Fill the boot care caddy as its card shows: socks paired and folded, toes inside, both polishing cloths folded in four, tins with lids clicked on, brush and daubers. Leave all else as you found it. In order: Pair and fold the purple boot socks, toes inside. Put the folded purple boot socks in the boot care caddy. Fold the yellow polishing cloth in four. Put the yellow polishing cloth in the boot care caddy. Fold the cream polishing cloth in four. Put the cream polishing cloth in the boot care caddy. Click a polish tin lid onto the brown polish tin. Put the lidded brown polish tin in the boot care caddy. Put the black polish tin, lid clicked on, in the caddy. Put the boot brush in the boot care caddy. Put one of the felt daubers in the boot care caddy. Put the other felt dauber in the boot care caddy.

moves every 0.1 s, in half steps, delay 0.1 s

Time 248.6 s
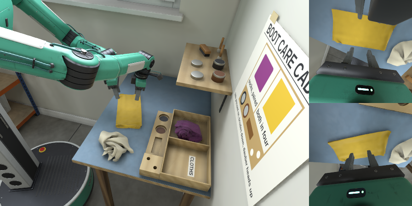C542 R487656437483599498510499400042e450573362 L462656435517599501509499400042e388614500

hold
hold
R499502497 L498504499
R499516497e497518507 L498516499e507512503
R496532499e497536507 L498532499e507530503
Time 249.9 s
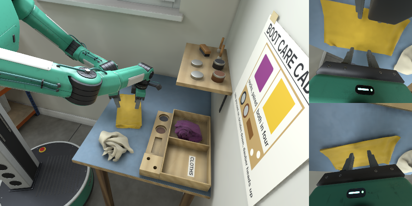C542 R487671437483599498510499400042e450588362 L462671435517599501509499400042e389629501

hold
hold
R500504500 L501504498
R500508500499502502500 L503508499
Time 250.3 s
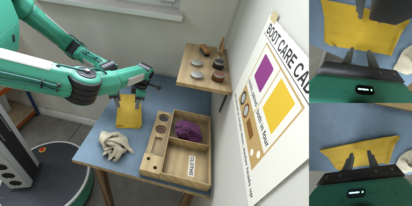C542 R487671437483599498510499400042e450588362 L462671435517599501509499400042e388629501

R500512500 L504514500501500498500
R502516501 L504518500
R502516501502502501500 L504518501
R502516501 L506518500501502498500
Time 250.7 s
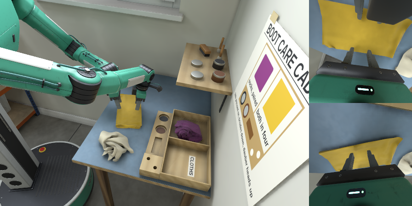C542 R488674437482598498509499400042e448589365 L463675435517598501509500400042e388629500

R502516501 L506518500
R502516501499502502500 L506518500
R502512501 L504514500501500498500
R500508500 L503508499
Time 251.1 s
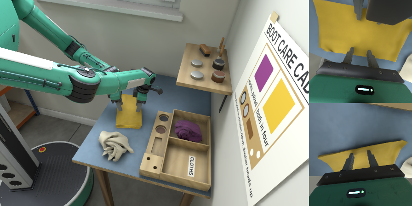C542 R488678438481598499508500400042e446591369 L465679436518598501508500400042e388630499

hold
hold
hold
hold
hold
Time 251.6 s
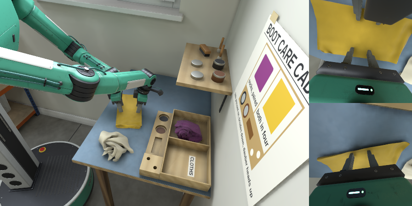C542 R489680438481598498507500400042e445592371 L466680435519598502508500400042e388630499

R498500499 L498502499
R498504499 L498506499
R496506499 L498506499
R497504497 L498504499
R497506497 L498506499
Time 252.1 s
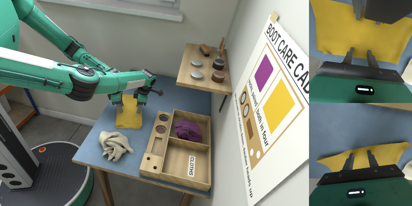C542 R489681439481598498507500400042e445592372 L466681436519598502508500400042e388630499

R497506497500500500493 L498508499500500500493
hold
L498506499
hold
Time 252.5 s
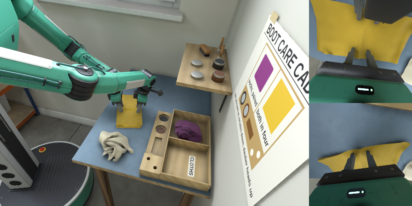C542 R489681439481598499507500400036e445592372 L466682435519598501508500400035e388630499

R498506495499500502496 L498506499502500501496
hold
R496506494498500499495 L497506501500500500495
hold
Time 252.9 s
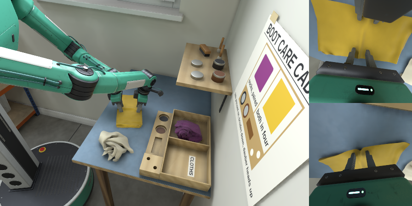C542 R489681439480598499507501400032e444592372 L466682435519598502508500400032e388630499

R498506495500500500495 L497506501502500501495
hold
R496506494497500501495 L498506499500500500495
hold
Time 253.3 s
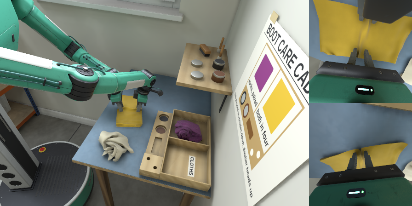C542 R489681439481598499508501400023e445592372 L466682435519598502508500400023e388630499

R498506495500500500495 L497508501502500501494
hold
R496506494500500500496 L497506501502500501496
L497506501
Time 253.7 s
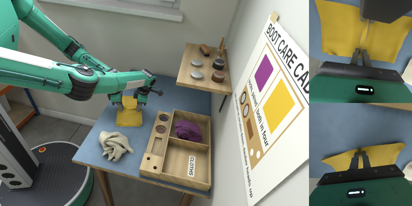C542 R489681439481598499508501400010e445592372 L466682435519598502508500400010e388630499

R498506495497500501497 L498506499499500502497
hold
R497506497500500500500
hold
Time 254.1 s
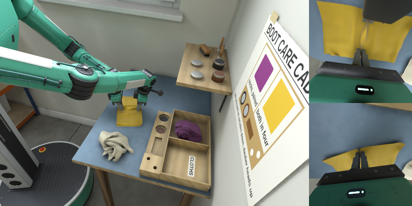C542 R489681439481598498508500400005e444592373 L466682436519598501508500400005e388630499

hold
R497504497
hold
R497506497
hold
hold
hold
L498508499
hold
L496506499
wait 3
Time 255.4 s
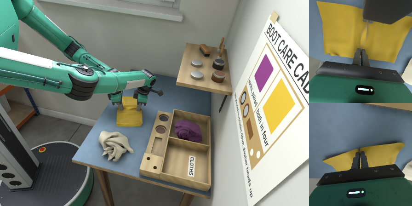C542 R489681439481598499508500400005e445592372 L466682435519598501508500400005e388630499

hold
R497504497 L498508499
hold
R497506497 L496506499
hold
hold
hold
hold
hold
L498508499
hold
hold
L498506499
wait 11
L496508499
hold
L498506499
hold
hold
hold
hold
hold
hold
hold
hold
L496508499
hold
L498506499
hold
hold
hold
R497504497
R497502497 L496504499
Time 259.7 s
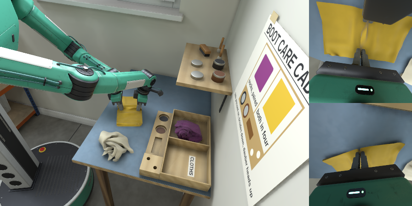C542 R489681439481598499508500400005e445592372 L466682436519598501508500400005e388630499

R497500497 L496502499
R497496497 L498498499
R497488497 L498490499
R497478497 L496480499
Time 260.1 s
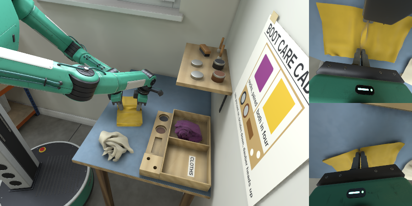C542 R489681439481598499508500400005e445592371 L466681436519598501508500400004e388630499

R499468497 L496468499
R499460497 L499460497
R496454499 L499454497
R498450499 L498452499
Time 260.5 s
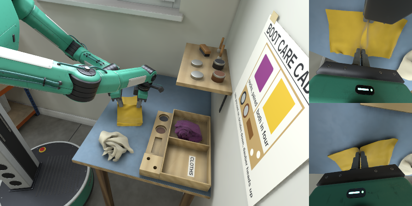C542 R489673438481598498508500400005e448589368 L466674436519598501508500400004e389629500

R499454497 L498456499
R496464499 L498464499
R498478499 L499478497
hold
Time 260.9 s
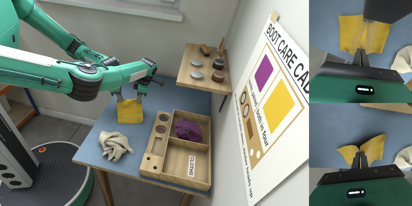C542 R489664438481598499508500400005e451585364 L466665436519598501508500400004e391628500

hold
hold
hold
L498498499
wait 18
R497496497 L498496499
R495486496 L496486500501498498500
R496472494500498500500 L496472500501496498500
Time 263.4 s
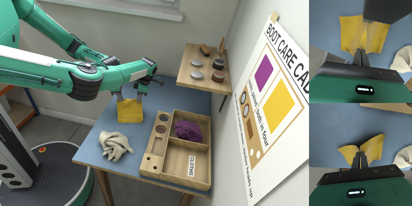C542 R489664438481598498508500400005e451584363 L466665436518598501508500400004e391627500

R496456494 L494458498
R495444496 L495446496
R496440494500502500500 L495438496500502500500
R496438492500506500500 L495436496500506500500e526480505
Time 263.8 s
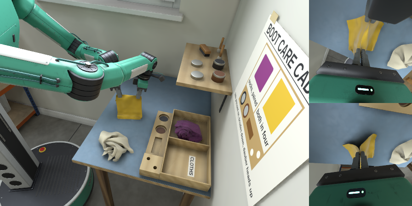C542 R488656437481598498509500400005e453580359 L465657436519598502510500400004e393626501

R496446488500510500500 L495446496500510500500
R497456486500512500500 L497458497502514501500
R497466484502518501500 L499468497502518501500
R499472480504522501500 L499474497504522501500
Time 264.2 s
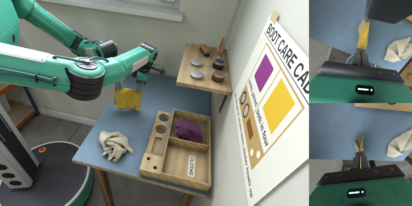C542 R488644435481598499502500400005e456575353 L464645435519598501502500400004e397622502

R498478476506526502500 L501476498506526502500
R499480474508530501500 L501478498507530503500e530466517
R497482473508532501500 L503482499508532501500e534454528
R497484473508532501500 L504486500508532501500e528460521
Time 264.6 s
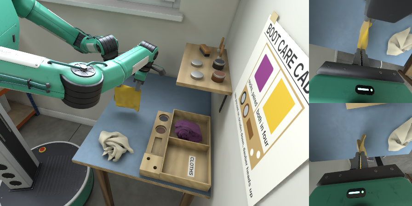C542 R488639431481598508482504402005e457574343 L465640435518598501482504402004e402617505

R496488475509530499500 L504488500508530501500
R496490475509530499500 L504488500508530501500
R496492475509530499500 L506490500507528498500
R498492478509528499500 L507492498507528498500
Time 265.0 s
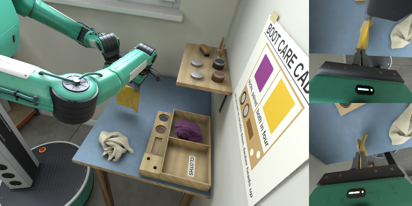C542 R487637425484597518459510409005e456575331 L466637435519598503459511409004e407610508

R497492480507526498500 L507492498509526499500
R497492480508526496500 L509492499510526497500
R497494480510526497500 L509492499508526496500
R497494480510526497500 L509492499508526496500
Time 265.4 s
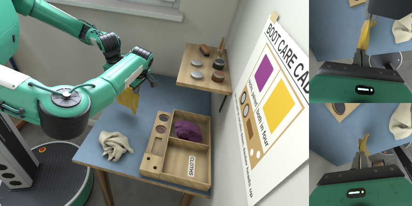C542 R487635421490596527441516421005e454576320 L469636435521598505442517420004e410607509

R496494482508526495500 L510494497510526497500
R496492482508526495500 L511494498510526495500
R497492480508526495500 L513494499508526495500
R498494482509526493500 L513494499508526495500
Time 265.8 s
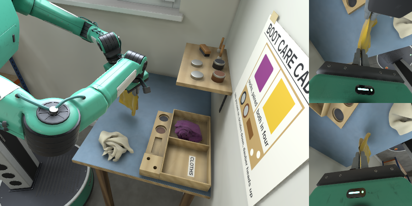C542 R487634417499594535427523436005e451578311 L471635434525596507428524435004e413603509

R497496484507526492500 L514494497509526493500
R497496484507526492500 L514494497509526493500
R497496484508524490500 L516496497507524492500
R496496483508524490500 L518496498508524490500
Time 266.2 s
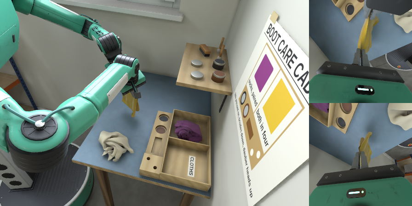C542 R487633413511591540417531453005e448579303 L475634433532595508417531453004e415600510

R497496484508526490495 L517496496508526490500
R499496487506526489500 L517496496508524490500
R498496489506524489500e490506486 L518496496508524490500
R498496489506524489500 L518496496507524488500e499498502
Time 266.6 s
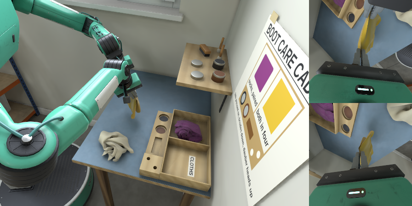C542 R486633410526587542413540472005e444582297 L479634432539592506413540471004e416597511

R497498490503520491500 L514498497504520489500e497504501
R498498493503514493500 L508500496503514493500
L504498500
hold
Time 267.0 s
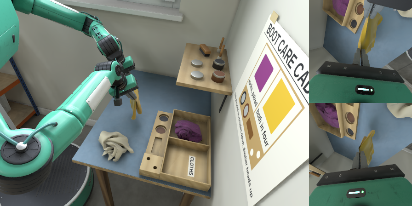C542 R486633408538583541412546487003e442584295 L483634431547588503413547487004e416597512

R498498499
hold
hold
hold
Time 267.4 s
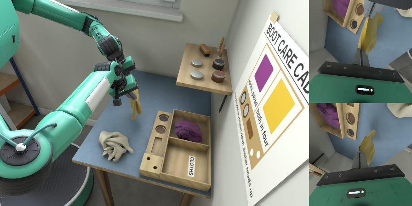C542 R486633407538583541412546487003e442584295 L483634431547588503413547487004e416596512

hold
hold
hold
hold
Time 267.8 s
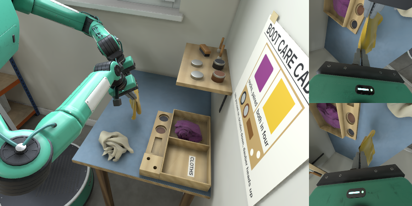C542 R486633407538583541412546487003e442584295 L483634431547588503413547487004e416596512

B502500496
B509499484
B518497468
B526496453
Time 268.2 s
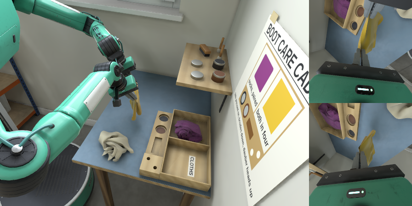C542 R487632405539583540412547489003e441584293 L485633428547588502413547489004e420596510

R505502493500500500500 B532495443
B536494436
B536493435
B533494438
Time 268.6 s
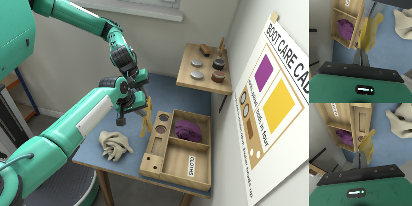C542 R501633378545583533412547504003e436584275 L502634401547588494412547504004e451596494

R494496500 B529495446
B522496459
B514498475
hold
